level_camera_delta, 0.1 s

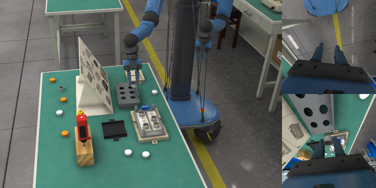R -29 958 1537, 8 91 -41, 98 0 19, 31. L 386 995 1878, 0 100 0, 97 0 -22, 38. Base. Camera 1089, 1 56 83, 100 -1 0

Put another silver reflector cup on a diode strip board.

R500500500500500500496 L500500500500500500500 B534533482
